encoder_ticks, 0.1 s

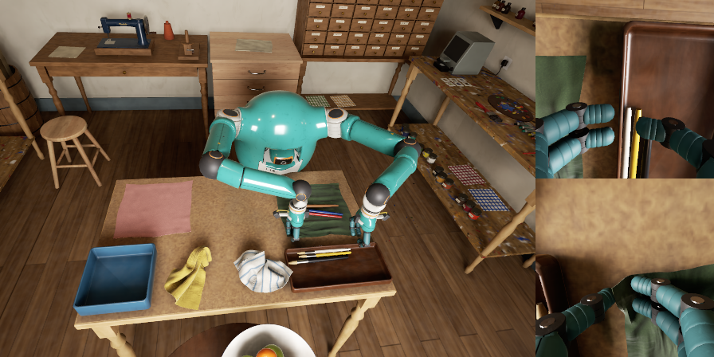R joints 123 43 -88 97 -83 78 81, 494 -8 21, 4 0 -100, -100 1 -4, 14, tips 0 -17 145, 12 15 146, -12 15 146. L joints 113 67 -75 91 -82 90 50, 565 215 70, 0 -1 -100, 100 0 0, 18, tips 0 18 129, 12 -17 131, -12 -17 131. Torso joints 372. Base. Camera 1189 -264 1000, -71 14 -69, 13 99 7
3450,2532,1044,3154,1102,2940,2970,14,0,-17,145,12,15,146,-12,15,146,3334,2814,1191,3085,1119,3068,2613,18,0,18,129,12,-17,131,-12,-17,131,372,0,0,2048

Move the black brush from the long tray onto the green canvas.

3451,2533,1040,3153,1087,2935,2970,21,0,-20,145,12,18,146,-12,19,146,3334,2814,1191,3085,1119,3068,2613,18,0,18,129,12,-17,131,-12,-16,131,372,0,0,2048
